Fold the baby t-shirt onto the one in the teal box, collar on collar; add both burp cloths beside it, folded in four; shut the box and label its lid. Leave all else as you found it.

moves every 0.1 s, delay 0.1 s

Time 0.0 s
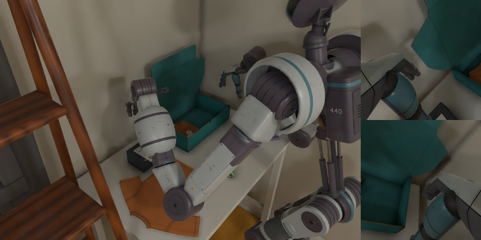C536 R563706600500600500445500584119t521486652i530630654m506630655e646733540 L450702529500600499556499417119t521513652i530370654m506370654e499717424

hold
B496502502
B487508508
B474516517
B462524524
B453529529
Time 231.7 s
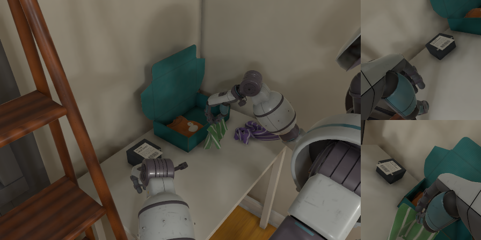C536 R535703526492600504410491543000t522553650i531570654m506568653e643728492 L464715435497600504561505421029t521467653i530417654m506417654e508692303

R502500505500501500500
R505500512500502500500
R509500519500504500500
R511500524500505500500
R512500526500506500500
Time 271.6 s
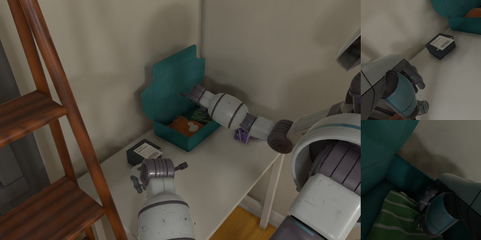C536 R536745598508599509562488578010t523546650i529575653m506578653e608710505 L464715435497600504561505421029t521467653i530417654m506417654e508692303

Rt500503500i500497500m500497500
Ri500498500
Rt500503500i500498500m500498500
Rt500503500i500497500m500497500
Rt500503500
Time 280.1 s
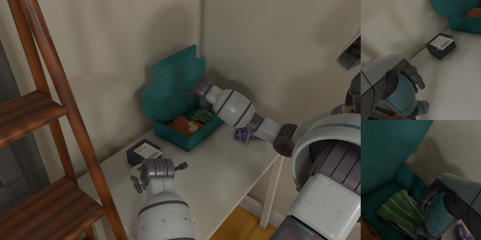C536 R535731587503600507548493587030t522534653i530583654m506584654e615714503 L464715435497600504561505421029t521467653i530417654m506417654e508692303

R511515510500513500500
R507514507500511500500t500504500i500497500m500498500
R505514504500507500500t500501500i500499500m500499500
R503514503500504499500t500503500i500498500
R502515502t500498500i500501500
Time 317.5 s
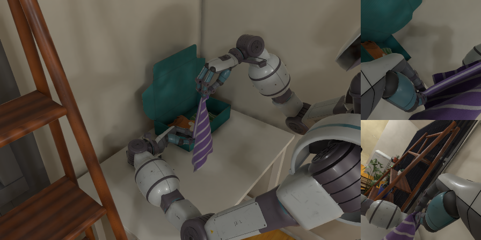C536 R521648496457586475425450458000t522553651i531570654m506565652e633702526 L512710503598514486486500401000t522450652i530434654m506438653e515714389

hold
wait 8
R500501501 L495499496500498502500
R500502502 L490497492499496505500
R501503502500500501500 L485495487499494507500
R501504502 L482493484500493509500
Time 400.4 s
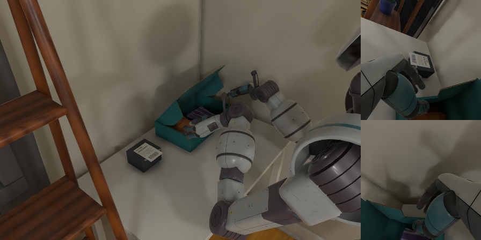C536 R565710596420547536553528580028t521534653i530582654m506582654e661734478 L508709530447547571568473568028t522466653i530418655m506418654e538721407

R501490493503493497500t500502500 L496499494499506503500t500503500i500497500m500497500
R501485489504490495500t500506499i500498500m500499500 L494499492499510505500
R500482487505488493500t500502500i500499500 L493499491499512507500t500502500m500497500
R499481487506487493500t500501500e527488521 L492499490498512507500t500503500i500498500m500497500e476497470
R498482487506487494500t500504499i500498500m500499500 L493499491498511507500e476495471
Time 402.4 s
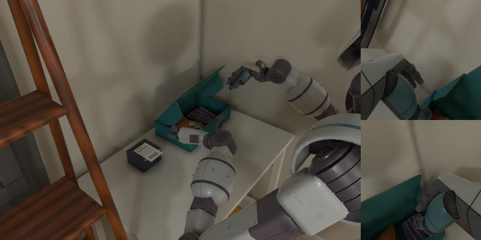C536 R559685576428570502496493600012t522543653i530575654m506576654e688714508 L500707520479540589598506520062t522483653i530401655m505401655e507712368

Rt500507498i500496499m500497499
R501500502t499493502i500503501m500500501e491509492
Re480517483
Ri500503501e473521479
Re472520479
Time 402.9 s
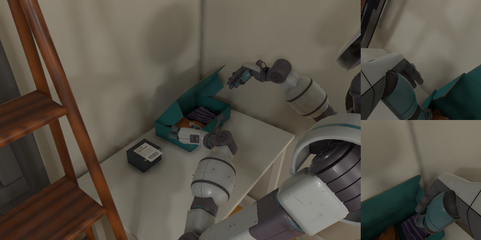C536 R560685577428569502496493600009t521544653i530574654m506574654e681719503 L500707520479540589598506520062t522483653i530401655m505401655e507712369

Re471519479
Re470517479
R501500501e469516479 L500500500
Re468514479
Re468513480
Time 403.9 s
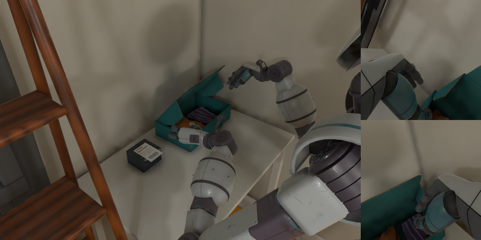C536 R559685576428569502496493600011t521543653i530574654m506574654e654731486 L500707520479540589598506520062t522483653i530401655m505401655e507712369

hold
R500500500
Rt500501500m500499500
R498497497501499499500t500505500i500497500m500496500 L498499501500502501500t500504500i500496500m501496500
R495491494502496498500i500496500m500495500 L495499503499504503500t499500500i500500499m501500500
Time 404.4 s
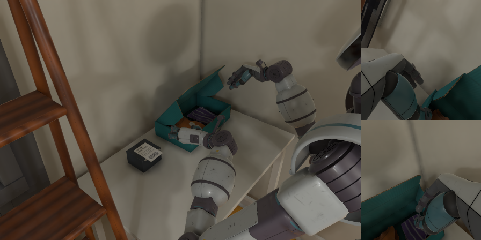C536 R559685576428570502496493600008t521544653i530573654m506572655e654731487 L500707520480540590598507519064t521484653i530400655m506400655e507711368

R490484489503492496500t500505500i500495500m500495500 L491499505498508504500t500503500i500498500m500497500
R485479486504490495500t500505500i500495500m500495500 L489498508498511506500t500501500i500499500m500499500
R483476484505489494500t500504500i500495500m500495500 L487497508498512507500t500504500i500496500m500496500
R483477484506488493500t500501500i500499500m500499500 L487499508497512507500t500501500i500499500m500499500e479480490
R484478484505487494500t500505498i500496499m500498499 L487498507497512507500t500503500i500497500m500497500e478478491
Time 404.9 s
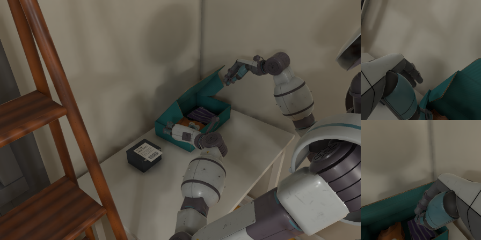C536 R553676570435576497480487597000t521550654i530567655m506565655e653727496 L495706524490542590599517503071t521488653i530397655m506396654e501706365

R484480486505487494500t501510497i499493498m500497499 L488498508497513507500t500501500i500499500m500499500
R483481487505488494500t501512496i499492497m500496498 L489498508497513507500t500504500i500496500m500496500
R482482487505488494500t500503499i500497499m500499500 L489497507498513507500t500501500i500499500m500499500
R483484487505488494500i500498499 L489498506498513506500t500504500i500497500m500497500
R483485488505488494500t501502499 L489498506497513507500t500501500i500499500m500499500
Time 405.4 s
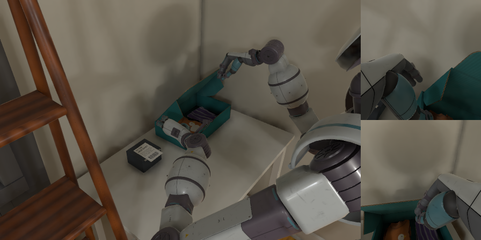C536 R544666562446584491457482588000t521552653i530566655m505563654e649718510 L490705528504546589593530480076t521490653i530394655m506394654e491696362

R483487489505488494500i500498499 L490498507497512507500t500504500i500496500m500496500e483476497
R483488489505488494500 L490498507497512507500t500501500i500499500m500499500
R483491490505488494500 L490498506497513507500t500504500i500496500m500496500
R483492490505488494500 L491498506498513507500t500501500i500499500m500499500
R484494491505487494500 L492498505498512506500t500504500i500496500m500496500
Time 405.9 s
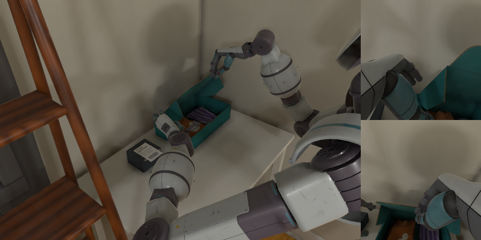C536 R535660556459590489437480575000t521552653i530566655m506563654e643708521 L485704532517552584582540458085t521494653i530389655m506389654e484684361

R484496492505488494500 L492498505497512506500t500501500i500499500m500499500
R483498493505488494500 L493498505498510505500t500504500i500496500m500496500
R482499493505488494500 L494498505499507504500t500502500i500499500m500499500
R481500494505488494500 L495500505499505503500t500504500i500496500m500496500
R480499495505488494500 L495498505499504503500t500501500i500499500m500498500
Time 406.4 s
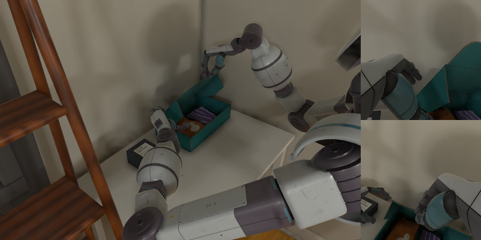C536 R527659552473596490419483557000t521552653i530566655m506563654e636699528 L482704535526557578569546444092t521498653i530386655m506386654e478675363

R479500498505488494500 L496499505499504502500t501504500i500496500m500496500
R479501499505488494500 L496499505499505502500t501502500i500499500m500499500
R478503500505488494500 L497499506499505503500t500503500i500497500m500497500
R477503501505488495500 L497499506498504503500t500501500m500498500
R476504502505488495500 L498499505498504502500t500502500i500498500m500498500
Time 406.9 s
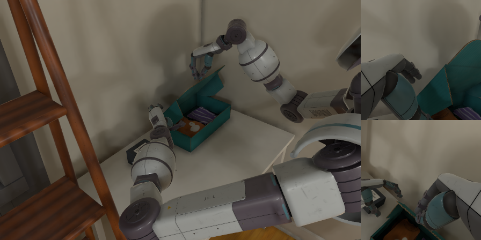C536 R516660552486599494407489536000t521552653i530566655m506563654e628690533 L480704538529559575562548438101t521503653i530382655m506382655e476670366

R476505502505489494500 L497499505499504502500
R480506502505490495500 L498501504499504502500i500499500m500499500
R485505502504492496500 L499500503499503502500m500499500
R491503502 L499499501500502502500
hold
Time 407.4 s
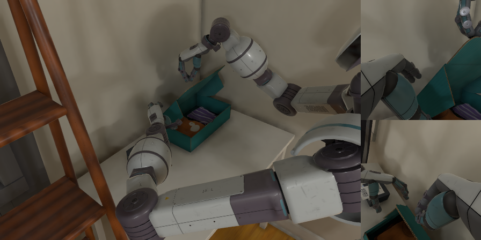C536 R506663554497600500402497518000t521552653i530567655m506563654e619683536 L479704540532562572556549433104t521504653i530380655m506380655e474665370

L501500500
hold
hold
hold
R500500500500499500500 L501502504i500499500
L504504508t500499500i500501500m500501500
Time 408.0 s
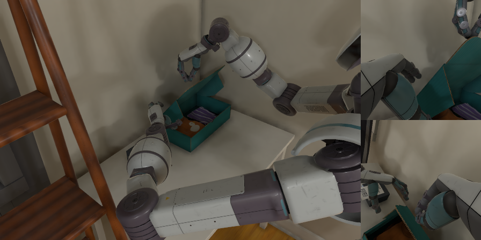C536 R506663554496600500402496518000t521552653i530567655m506563654e618682536 L480704540532562572555549433104t521504653i530380655m506380655e474665370

R500500500500500500500 L507507512t500498500i500501500
L507509515t500494501i500503501m500502500
L507509516t500499500i500501500
L507507514t500499500
L505506511t500495500i500503500m500502500
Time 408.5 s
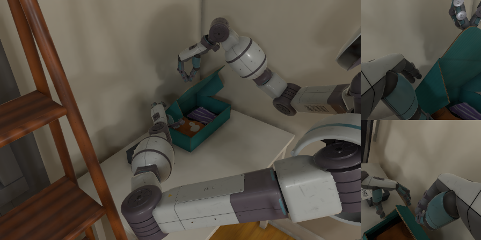C536 R506663554496600501402496518000t521552653i530566655m506563654e618682536 L483707546532562571555549433098t522500654i530382655m506382655e476669376

L504505508t500500499i500500499
Lt500501500m500501500
Li500500499
Lt500501500i500501500
L500500500t500499500i500503501m500502500
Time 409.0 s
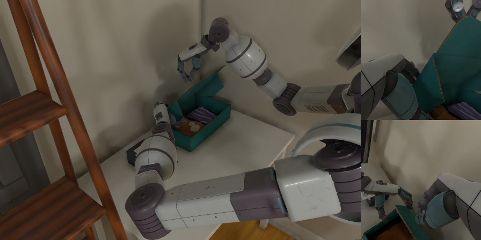C536 R506663554496600501402496518000t521552653i530567655m506563654e618682536 L485709550532562572555549433097t521501654i530383654m506383655e478671379

Lt500498500i500504501m500501500
L500501501t500493501i500506501m500502500
Lt500501500i500499500m500501500
Lt500496500i500501500m500502500
Lt500502499i500498499
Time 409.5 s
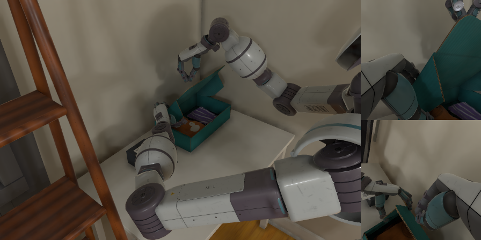C536 R506663554496600500402496518000t521552653i530567655m506563654e618682536 L485709550532562572555549433091t521498654i530387655m506385655e478672380

Li500498500m500501500
Lt500497500i500502500m500503500
Lt500499500i500501500m500501500
Lt500497500m500501500
Rt500502500 Lt500493500i500503500m500503500
Lt500499500i500502500m500502500
Rt500502499 Lt500498500m500501500
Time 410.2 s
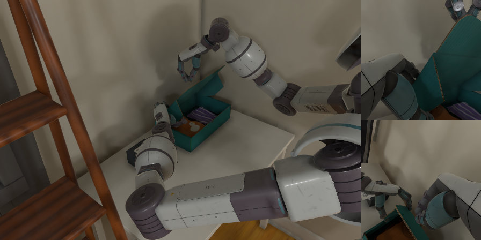C536 R506663554496600500402496518000t521551653i530566655m506563654e618682536 L485709550532562572555549433083t522493653i530389655m506389655e478672380

Lt500501500m500502500
Li500499500m500500499
Lt500495500i500503500m500502500
L501500499t500489500i500506500m500503500
Lt500485500i500509500m500505500
Lt501487500
L500500500t501487500i500509500m500507500
hold
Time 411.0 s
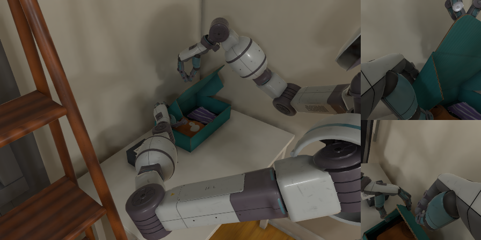C536 R506663554496600500402496518000t521551652i530566654m506563654e618682536 L485709550532562572555549433079t522490654i530391655m506391654e478672379

hold
hold
Rt501503500
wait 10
Rt500502499
hold
hold
hold
R499503499
R499505498
R498508496
R499509495
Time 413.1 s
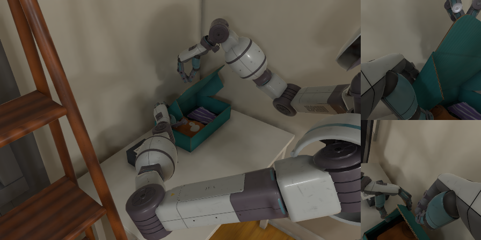C536 R505664553496600500402496518000t521552653i530567655m506563654e618683536 L485709550532562572555549433078t522490654i530391655m506391655e478672379

R501510495500500501500
R504508495500500502500t501503499
R507507495501500504500i500497499
R509506494501500505500
R509507494501500506500
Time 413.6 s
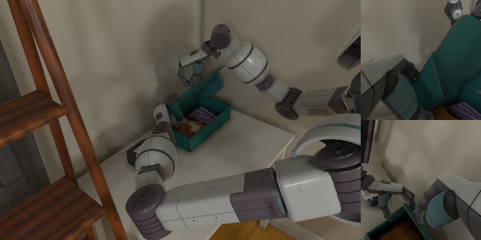C536 R506668551493600501402493518000t521552653i530567655m506563654e622688534 L485709550532562572555549433078t522490654i530392655m506391655e478672379

R509508494501500506500 L500500500
R509509494500500506500t501503499e517519490
R508509495500500507500t501507498i500494498m501498499e517520489
R508511495501500507500t501509497i499492497m501497498 L499498500499500499500
R508513495501500506500i499492497 Lt504484499i499506500m500505499
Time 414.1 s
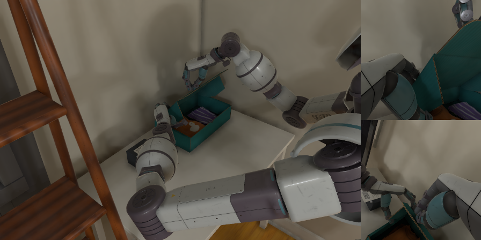C536 R510672548481598503403481518000t521554652i531567655m506564654e630697529 L485710549531562572555550433079t519492654i530393655m506392655e479673379

R507512496501500507500t501507497
R506512497501500507500i500493497m500497499
R505512498501500507500t501506498
R504511498501500508500t501505498i500493498 Lt507483500
R504512497501499508500i500493498m500497499
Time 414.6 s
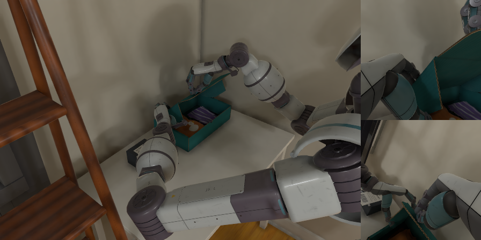C536 R513676546469595506407468517000t521556651i531567655m506564654e640705524 L485710550531562572555550433080t518493653i530394655m506391654e479673379

R504513497501499507500i500493498
R503512498501500506500t501504498 Lt509482500i499505500
R502510498500500504500t501503498i499494498 L500498500
R500507498500500502500
Rm500497499
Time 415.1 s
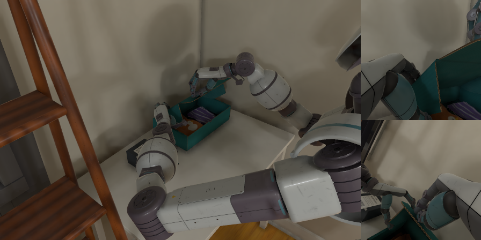C536 R514679545457590508412456516000t520557650i532567655m506564654e648712517 L485710550531562572554551433082t518494653i530394655m506390654e479674379

Lt510482500m499507500
Rt501502499i500495498
Rt501502498m500498499
Rt500502498 Lt511482500
R499504500t501504498i499494498m500497499 Lt511478499i499507500m499508499
R498501501t502511495i499490496m500495497 Lt510472498i499510500m499510499
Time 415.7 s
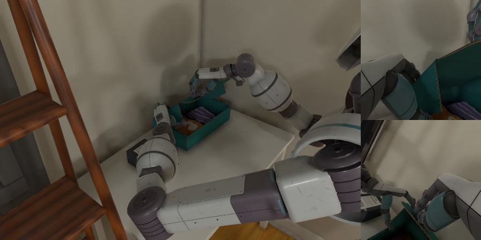C536 R514679545456590508412456516000t520557649i532566654m505564654e648712517 L485710550531562572554551433082t519494653i530394655m506390654e479674379

R496498503t502512495i499489496 Lt509471498i499511500
R494495504t502511495i499490496 Lt508472498
R493493505t502509496i498491496
R495492504500501500500t502505498i497493497m501496498 Lt506473498
R497493502499503499500t502504500i497494498m501497499 Lt504473498i500512500
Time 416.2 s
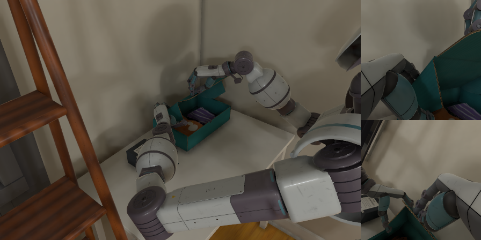C536 R512677547457590508412456516000t520559648i534564654m504564654e645710519 L485710550531562573555551434080t524492653i529393655m505390654e479674379

R499494500499506498500t502499502i498497499m501500500
R500494500499509498500t502492503i499501500m501503500 Lt501474498
R501495499499510497500t501483504i500508501m500509501
R501496498499511497500t501487504i499503500m500504500
R502496497499511497500t501486504i499505500m500505500 Lt500475498
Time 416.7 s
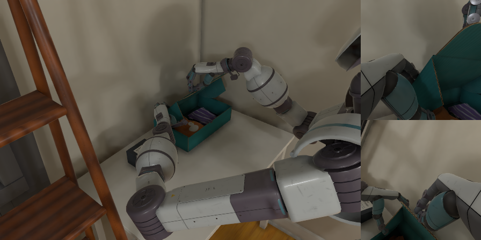C536 R512674548461591511413459527000t520556649i532569655m505568654e640709519 L485710550531562572555550433079t525491653i529393655m505390654e478673379

R504497496499511497500t501489503i499502500
R505496495499511496500t502485503i499505500m500506500
R506497494499511496500t502488503i499501500m500501500
R507498493499511497500t502485502i499503500m501503500
R509500493499511497500t501488502i500501500m501501500
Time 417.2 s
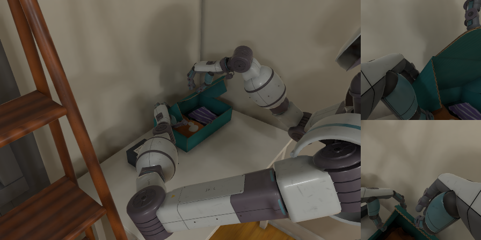C536 R514671546468594516418465545011t522544653i530575655m505575654e634709518 L485710550531562572555550433080t522491653i529393655m505390654e479673379

R508500493499509497500t500485501i500504500m500504500
R506500494499506497500t500482501i500507500m500507500
R503500496t499495499i500509499m500509500 Lt500475498i501513499m501511499
R502500498500501499500t499502499i500507499
hold
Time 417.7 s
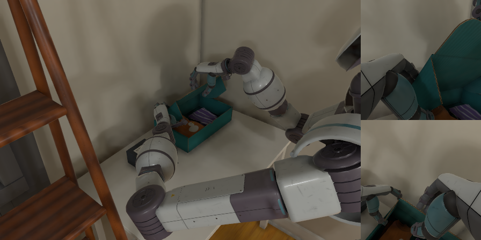C536 R517671543474595518424469556037t522526654i530584655m506582654e631710516 L485709549531562572556550433078t523490653i529393655m505391654e478672379

Rt500503500i500501500
R500500500i500498500
Rt500501500
Lt498476498i500513500m501510499
R501501500500501500500
R502501499501502501500i500498500
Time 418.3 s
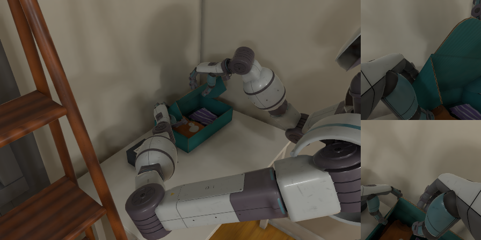C536 R518671543475595518424469556035t522530653i530586654m506586654e631710517 L485710550532562572556549433078t523490653i529393655m505391654e478672379

R503503497501503502500
R505505496502504503500
R506506495503503503500
R506507495503501503500
R506507495502500503500i500497500
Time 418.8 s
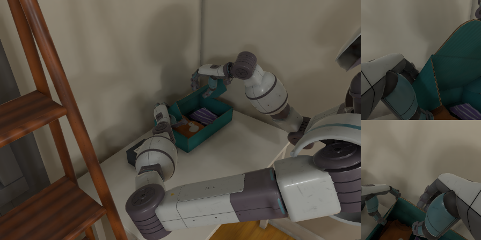C536 R519673541472593523428464559035t522531653i530586655m506586655e634713514 L485710549532562572556549433078t522490653i530393655m506390654e478672379

R506509495502500504500m500499500
R505509495503500504500
R505510495504500504500
R504510496504500505500i499496499m500498499
R503511497504500505500
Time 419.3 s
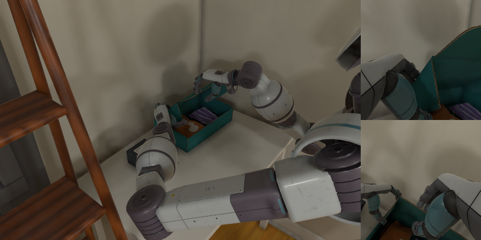C536 R522677539466590528431456557036t522531653i530587655m506586655e642718509 L485710550531562572555550433079t519491653i530393655m506390654e479673379

R503512498504500505500i499495499 Lt505474498
R503513498504500505500
R502513498504500505500
R501513498504500505500i500496499 Lt507474499m499511499
R501513498503500505500m500498500
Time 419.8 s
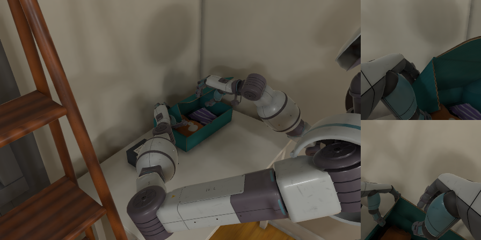C536 R523681538457583535435445553034t522531653i529585655m506585654e652723502 L485710550531562572555550433079t517492653i530394655m506390654e479674379

R501514499503500505500i501496500 Lt508474498
R500514500504500505500m500499501
R499514500504500505500i501497500
R498513500504500505500
R498511501503500504500i500499499
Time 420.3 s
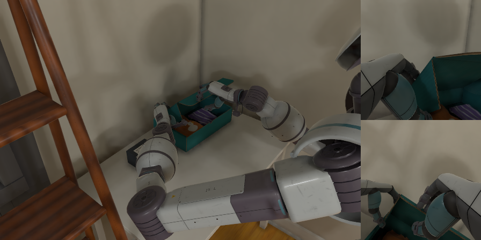C536 R523687538449575542442434548033t522531653i530583655m506585655e662728492 L485710550531562572555550433079t519491653i530394655m505390654e479674379

R498508501 Lt508474498
R498505501i500501500
R499504501500500500500
R499504501
Ri500501500
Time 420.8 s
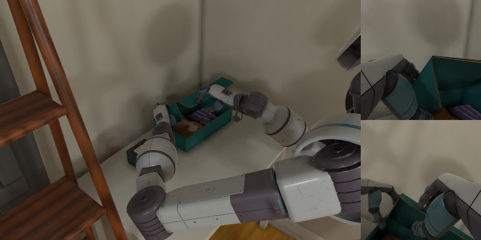C536 R522688538446572544444431546034t522531653i530584654m506586655e663729490 L485710550531562572555550434079t521491653i529394655m505390654e479673379

R499503501499500499500
Rm500498499
hold
R498505501500500500500i500501501
R498507501501500501500
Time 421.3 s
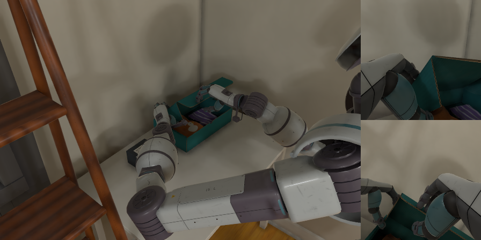C536 R522688538446572544444431546034t522531653i530584654m506586654e663729490 L485710550531562572555550434079t522491653i529394655m505390654e479673379

R497510501501500503500
R496511502503500505500
R496513503504500505500
R496514504504500505500 Lt504475498
R495514504504500506500i500500499m500499501
